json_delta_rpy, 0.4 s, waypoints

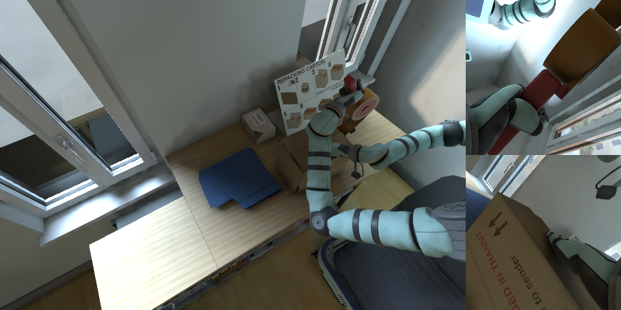R 435 178 159, 31 12 -94, 89 33 33, 25, tips 47 87 62, 22 120 82, 3 129 85. L 523 101 447, 83 -53 19, 56 76 -32, 0, tips 15 -46 86, 17 -29 67, 5 -26 66. Base. Camera 94 692 983, 53 -18 -83, -42 -90 -7

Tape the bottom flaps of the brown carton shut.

{"right": {"position": {"x": -0.1, "y": -1.3, "z": -9.7}, "rotation": {"roll": -1.2, "pitch": 1.9, "yaw": -0.1}, "grip": 0.12, "thumb": {"thumb_x": -0.8, "thumb_y": 0.0, "thumb_z": 0.0}, "index": {"index_x": 1.0, "index_y": -8.0, "index_z": 8.0}, "middle": {"middle_x": 0.1, "middle_y": -15.3, "middle_z": 14.0}}, "left": {"position": {"x": 1.7, "y": 57.3, "z": -23.0}, "rotation": {"roll": -3.7, "pitch": 1.0, "yaw": 1.6}, "thumb": {"thumb_x": 5.9, "thumb_y": -16.9, "thumb_z": -19.9}, "index": {"index_x": -0.8, "index_y": 0.8, "index_z": -2.7}, "middle": {"middle_x": -0.1, "middle_y": 0.1, "middle_z": -2.6}}, "base": {"forward": 0.1, "left": -0.5, "turn_left": 0.0}}
